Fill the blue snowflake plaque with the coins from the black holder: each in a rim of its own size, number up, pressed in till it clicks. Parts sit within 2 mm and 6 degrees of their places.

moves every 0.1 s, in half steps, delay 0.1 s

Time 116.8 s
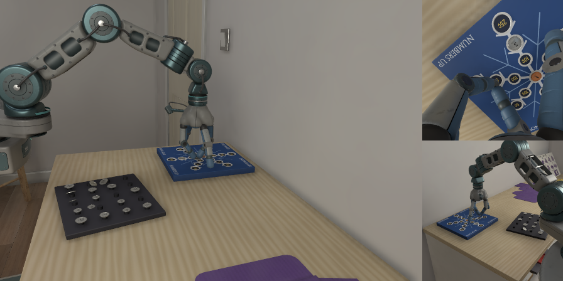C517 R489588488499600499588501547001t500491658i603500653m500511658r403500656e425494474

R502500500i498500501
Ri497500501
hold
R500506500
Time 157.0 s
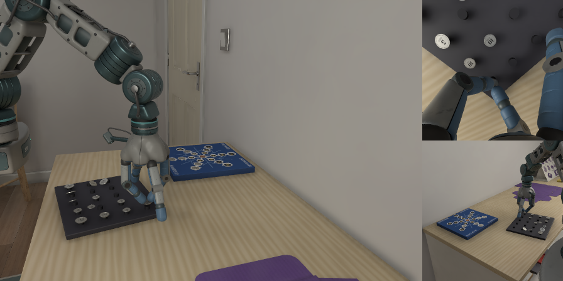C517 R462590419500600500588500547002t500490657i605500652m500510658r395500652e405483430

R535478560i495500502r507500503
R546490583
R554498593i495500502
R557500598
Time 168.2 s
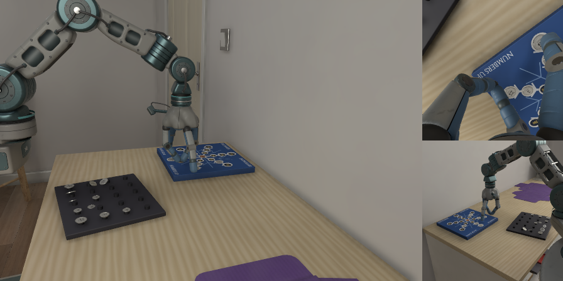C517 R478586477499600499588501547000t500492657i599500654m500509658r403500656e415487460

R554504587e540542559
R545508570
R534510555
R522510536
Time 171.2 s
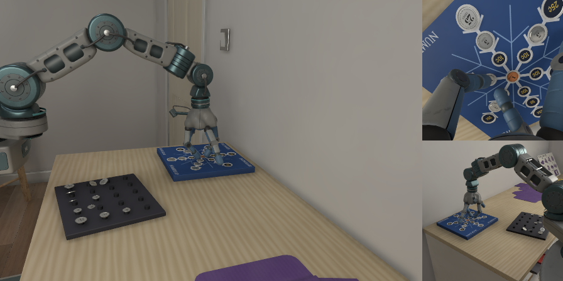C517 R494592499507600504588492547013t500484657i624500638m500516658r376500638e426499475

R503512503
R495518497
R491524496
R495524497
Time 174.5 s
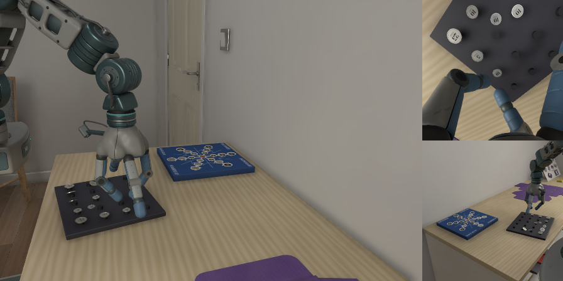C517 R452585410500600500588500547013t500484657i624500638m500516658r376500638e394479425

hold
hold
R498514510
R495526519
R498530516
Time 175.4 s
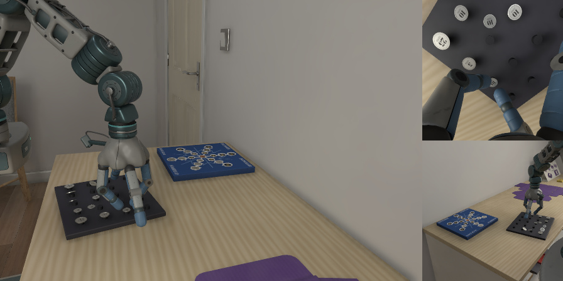C517 R451593412500600500588500547013t500484657i624500638m500516658r376500638e398481425

R500506500
hold
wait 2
Rt500504500m500495500
hold
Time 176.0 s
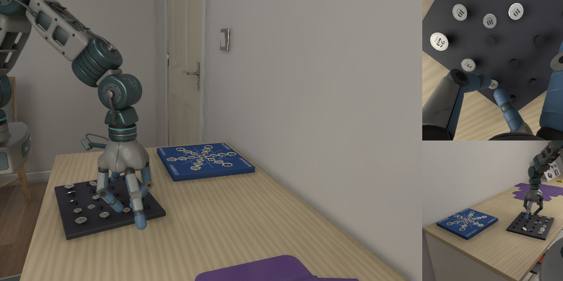C517 R451594412500600500588500547013t500484657i624500638m500516658r376500638e398481425

Rt500505500m500495500
Rt500505500m500495500
Rt500505500m500495500
Rt500505500m500495500
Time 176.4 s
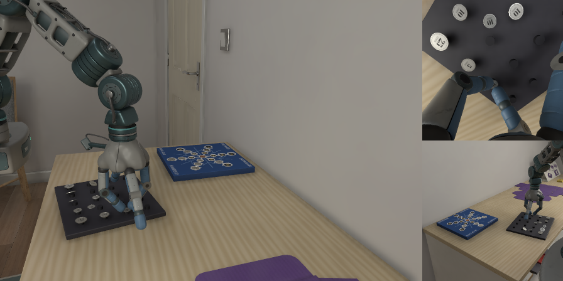C517 R451594412500600500588500547003t500489657i624500638m500511658r376500638e398481425

Rt500502499m500496498
Rt500504497i498500502m500493495r501500501
Rt500507495i494500505m500488492r504500504
Ri493500506r506500505
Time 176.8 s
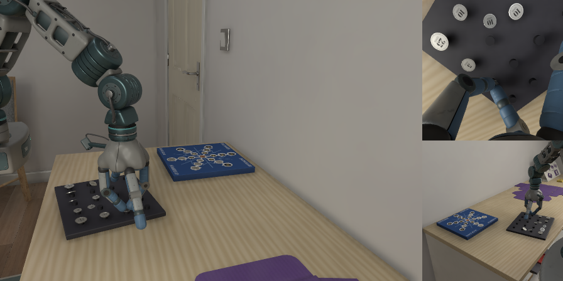C517 R451594412500600500588500547000t500491657i624500638m500508658r377500638e398481425

Ri493500506r507500505
R500492500i493500505r507500505
R500478500i493500505r507500505
R503468513i493500505r506500504
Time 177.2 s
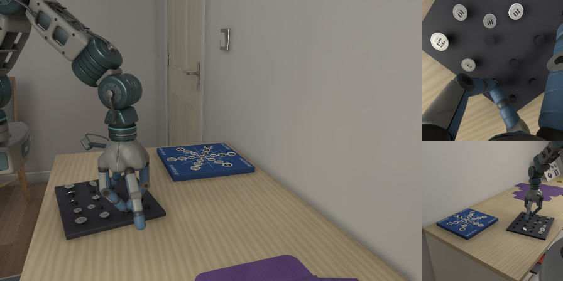C517 R451593412500600500588500547000t500492657i616500645m500508657r384500644e398481425

R512468536i493500505r506500504
R522476563i493500505r506500504
R531488585
R535498597r505500503e522506544
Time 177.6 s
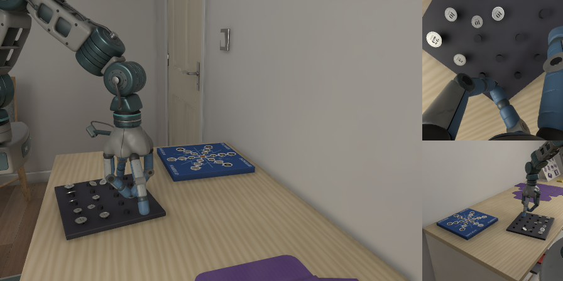C517 R454587422500600500588500547000t500492657i607500652m500508657r391500649e398478432

R535500603i501500499r505500503
R536500601
R537500603r504500503
R535502603i498500501r504500503
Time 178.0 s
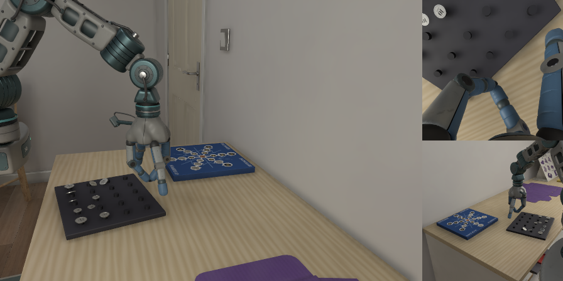C517 R462587443500600500588500547000t500492657i606500652m500508657r396500652e404480443

R536500601i496500502r505500503
R536500601
R537500603i496500502r504500502
R535500603i496500502
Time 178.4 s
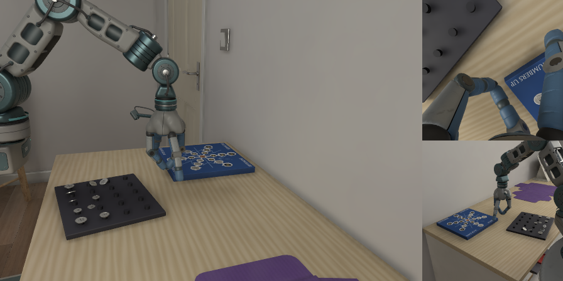C517 R470587465500600500588500547000t500492657i603500653m500508657r401500655e411483456

R536500601
R536500601
R536500601i497500501
R533504594
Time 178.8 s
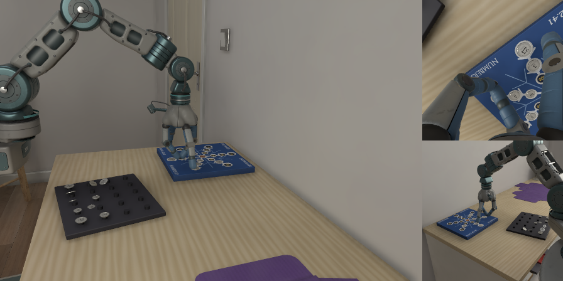C517 R478587487500600500588500547000t500492657i600500655m500508657r403500656e418489469

R529508579
R521510558
R514508538
R507506522
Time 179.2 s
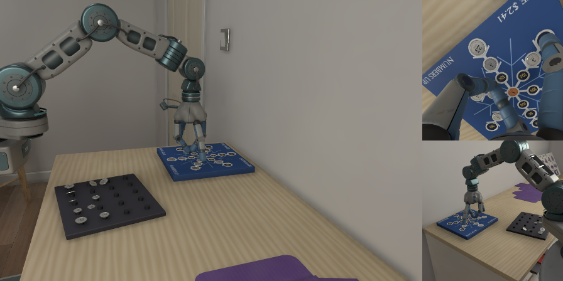C517 R483588501499600500588501547000t500492657i598500656m500508657r403500656e422493477

hold
hold
hold
hold
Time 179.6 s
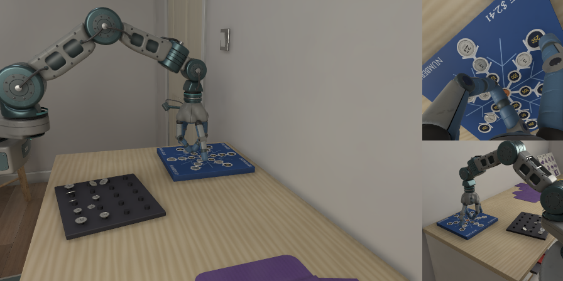C517 R484589504500600500588500547000t500492657i598500656m500508657r403500656e423495479

R500510500
R500520500
R500520500
R500514500
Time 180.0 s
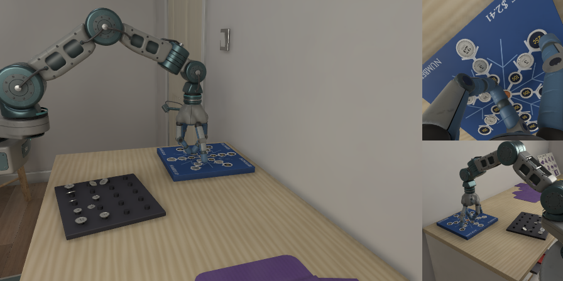C517 R484591504500600500588500547000t500492657i598500656m500508657r403500656e423495479

R500508500
R500506500
R500504500
hold
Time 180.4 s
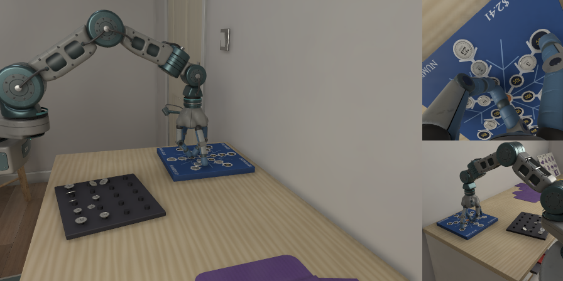C517 R484593504500600500588500547000t500492657i598500656m500508657r403500656e424496480

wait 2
Rt500503498i507500497m500493496r493500496
Rt500497500i515500491m500502499r485500491
Rt500493501i522500486m500507501r475500483
Rt500492501m500509501r481500487
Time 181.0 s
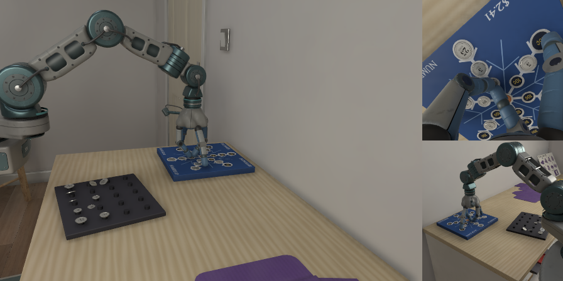C517 R484593504500600500588500547000t500491656i606500651m500508656r394500651e424496480

Ri512500491m500508501r486500489
Ri508500493m500504500r494500495
Ri505500496m500501500r496500497
R500498500
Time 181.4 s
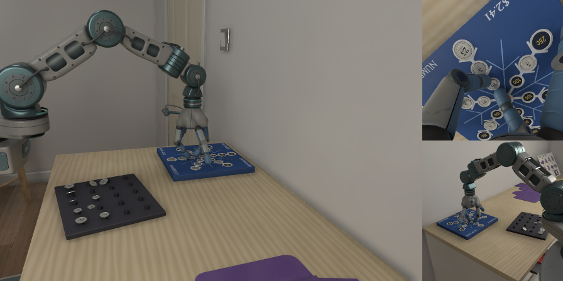C517 R484593504500600500588500547014t500484658i622500640m500516657r377500639e424496480

R502494500501500496500
R503490503504500493500
R509490506507500489500e489492485
R516496510508500485500
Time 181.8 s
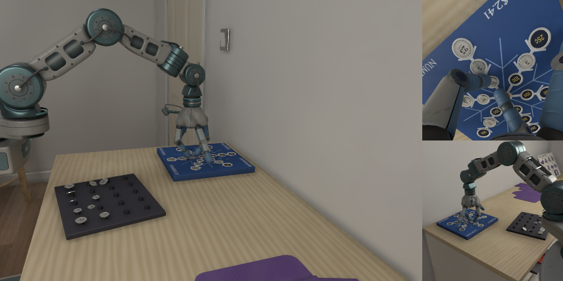C517 R484592504503600501588497547014t500484658i624500638m500516657r376500638e423495479

R513504505
R503512503503500497500
R496520499
R491524496
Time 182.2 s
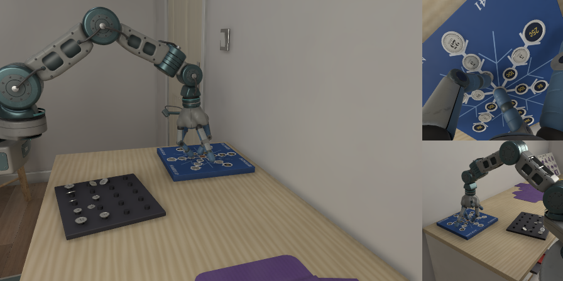C517 R487593506509599505588490547013t500484657i624500638m500516657r376500638e422495477

R494522499
hold
R500518502t500494504
Rt500493505
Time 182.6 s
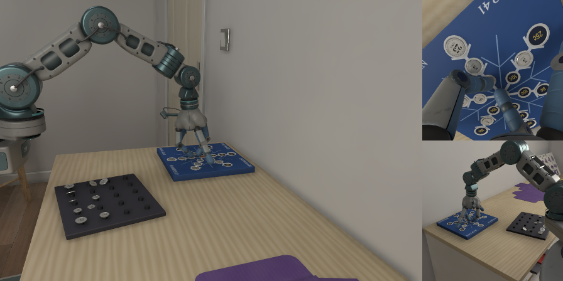C517 R485594505509599505588489546009t500489654i624500638m500516657r376500638e421494477

R500514502t500491505
R501502502t500490506
R498488500t500489505
R487470485t500490505
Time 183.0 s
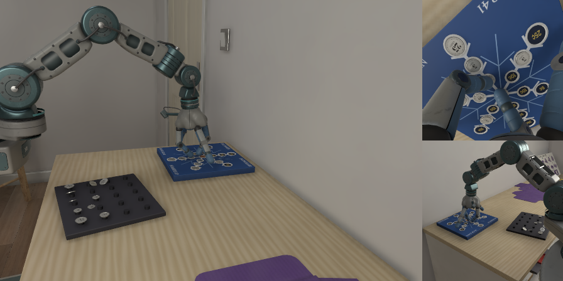C517 R486592505509599505588490547014t500483658i624500638m500516657r376500638e421494477

R475458467500500502500t500494502
R461468439497500503500t500503498
R445486421t500505497
R437496409499500504500t500505497
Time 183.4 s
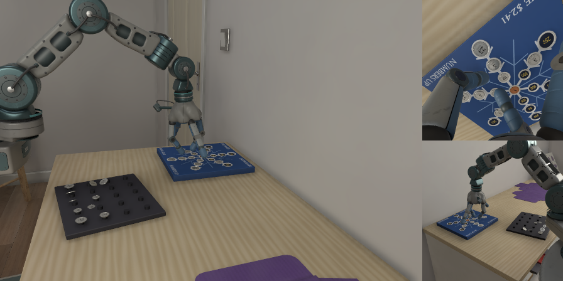C517 R477587494508600504588491547016t500481659i624500638m500516657r376500638e414486469

R436498407499500504500t500503499
R437498409499500504500
R437498409499500504500
R435498409497500505500
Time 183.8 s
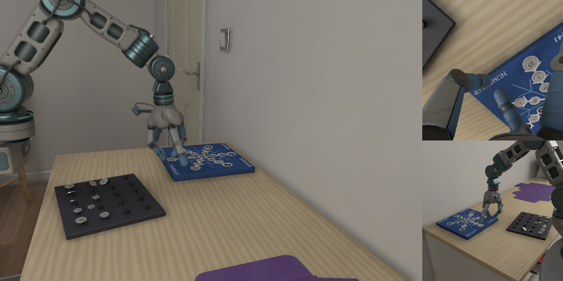C517 R465586476507600503588492547013t500484658i624500638m500516657r376500638e406480459

R435500409
R437500409499500504500e452484441
R437498409499500504500
R438498407499500504500
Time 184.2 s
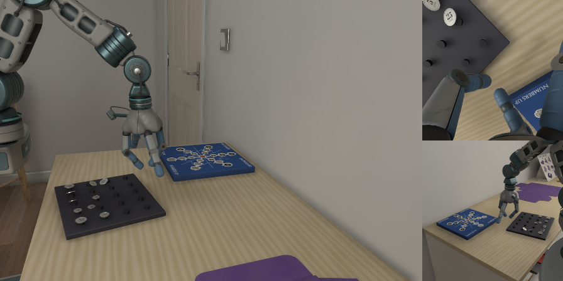C517 R450586454504600502588495547013t500484658i624500638m500516657r376500638e393474444

R437498411497500503500
R437498409497500505500
R437498411
R447500422499502504500
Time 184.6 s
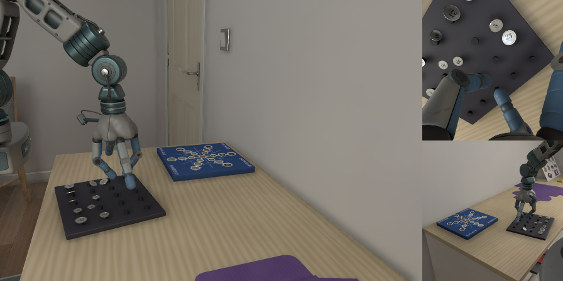C517 R438585437502600501588498547013t500484658i624500638m500516657r376500638e384472437

R456500436499502504500
R469500456
R482500473498500501500
R491500488
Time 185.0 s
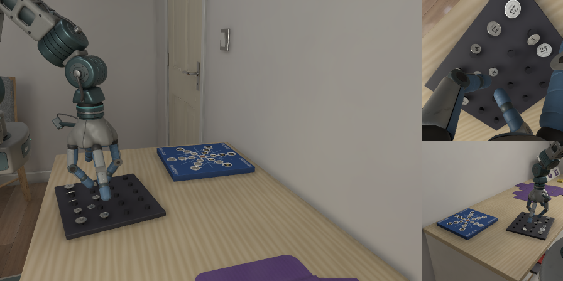C517 R430585425501600501588499547013t500484658i624500638m500516657r376500638e377471431

hold
hold
hold
R500512510
R497524520
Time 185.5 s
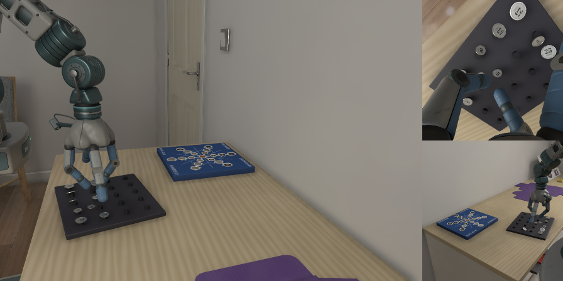C517 R429586424501600500588499547013t500484658i624500638m500516657r376500638e377471431

R498530516
R499528506
R498522500
R500516500
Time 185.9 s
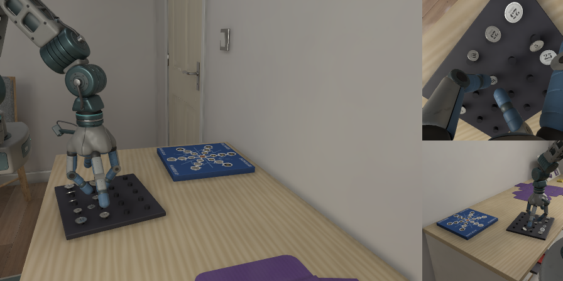C517 R429591427500600500588500547013t500484658i624500638m500516657r376500638e381472431

R500508500500500500500
R500506500
hold
hold
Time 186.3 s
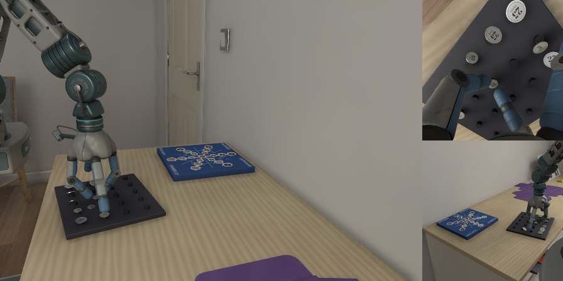C517 R428594427500600500588500547013t500484658i624500638m500516657r376500638e382473431

hold
Rt500505500m500495500
hold
Rt500506500m500495500
Rt500506500m500495500
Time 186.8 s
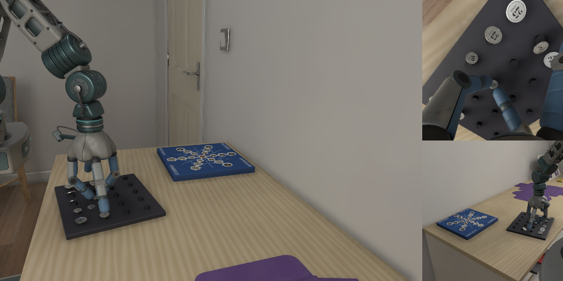C517 R428594427500600500588500547006t500488658i624500638m500513657r376500638e383473431

Rt500506500m500495500
Rm500495500
Rt500502498m500497498
Rt500504496i498500502m500493495r502500502
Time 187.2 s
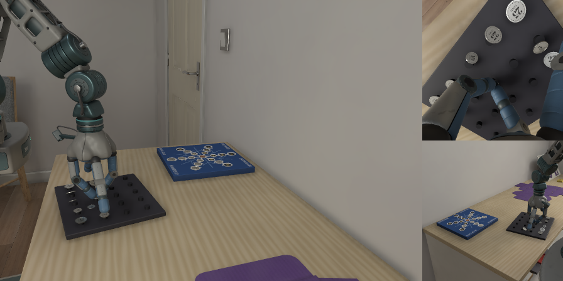C517 R428593427500600500588500547000t500493658i624500638m500510658r376500638e383473431

Rt500507495i494500505m500488492r506500506
Ri493500506r507500506
Ri493500506r507500506
R500492500i493500505r507500506
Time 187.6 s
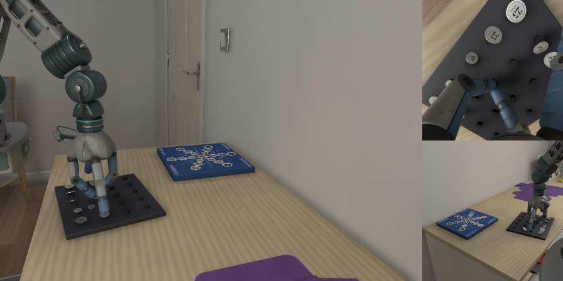C517 R428594427500600500588500547000t500493657i619500643m500509657r381500643e383473431

R500476500i493500505r507500505
R510468511i493500505r507500505
R528468529i493500505
R550478551i493500505r506500504
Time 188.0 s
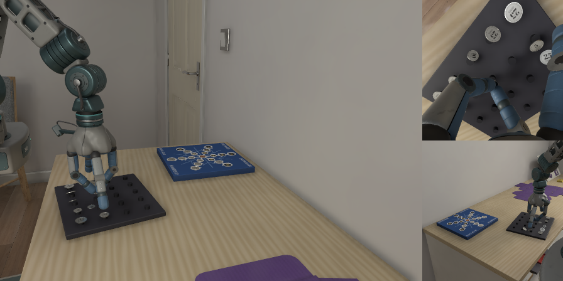C517 R430589428501600500588499547000t500493657i611500649m500509657r389500649e380471433

R570488570
R578498580e561518537
R581502583i500500499r503500501e565522540
R579500582e564524544
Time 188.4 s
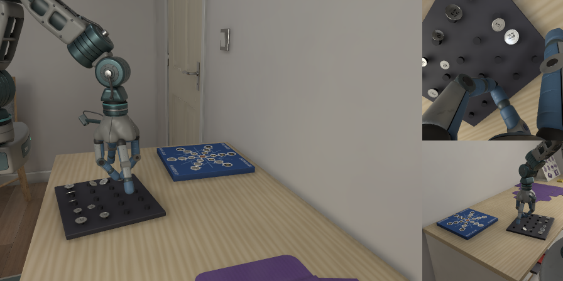C517 R444587443500600500588500547000t500493657i605500653m500509657r394500652e392474441

R579500582i500500499r502500501
R579500582i495500503r505500503
R579500582i492500504r506500503
R579500582
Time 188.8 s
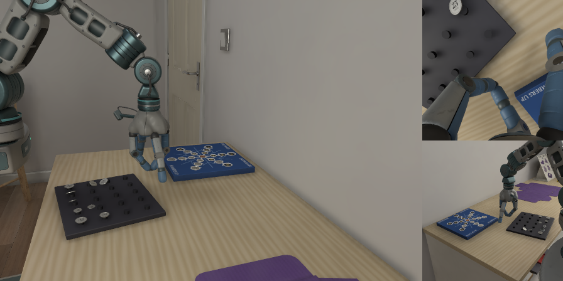C517 R461586461500600500588500547000t500493657i604500653m500509657r397500654e406480452

R579500582
R580500580r502500501
R579500582
R579502582
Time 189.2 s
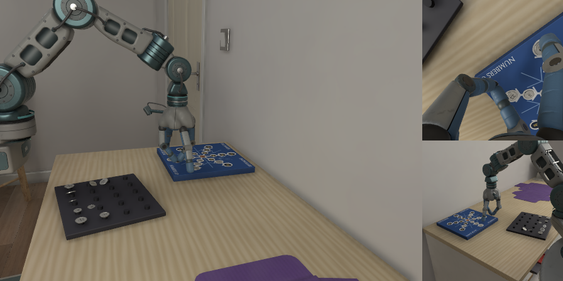C517 R479586478499600500588501547000t500493657i598500656m500509657r402500656e418489464

R579502582
R573504575
R563508564
R549510546
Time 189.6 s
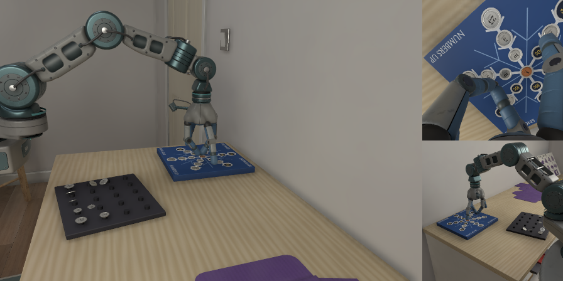C517 R493587493499600500588501547000t500493657i598500656m500509657r402500656e427499474

R532508530
R519506517
R508502508
hold
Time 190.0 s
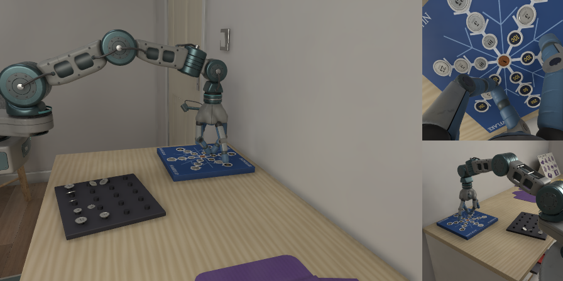C517 R500589501500600500588500547000t500493657i598500656m500509657r402500656e433509481

hold
hold
R500510500
R498520500
